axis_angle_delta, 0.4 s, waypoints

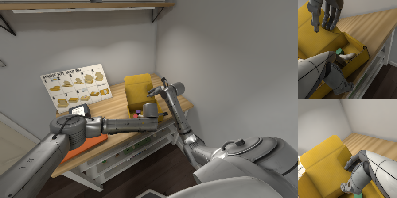R 672 -303 951, 41 74 -53, 72 -62 -32, 44, tips 14 21 134, 25 80 135, 7 82 135, -11 84 132. L 523 -239 821, -15 3 -99, -95 25 16, 33, tips 14 -25 134, 25 -73 134, 7 -75 134, -11 -77 131. Base. Camera 130 -38 1456, 66 -32 -68, -43 -90 0

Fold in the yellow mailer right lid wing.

right position: -6.4 -1.8 3.0; rotation: -0.94 -0.29 0.16 4.7; thumb: 0.1 0.0 0.0; index: 0.0 0.1 0.0; middle: 0.0 -0.1 0.0; ring: 0.0 -0.1 0.0
left position: 0.2 0.1 1.1; rotation: -0.12 -0.89 0.44 4.0; gripper: 2.1; thumb: 0.1 -0.6 0.0; index: 0.0 0.5 0.1; middle: 0.0 0.7 0.1; ring: 0.0 0.8 0.0
base: 0.0 0.0 0.0
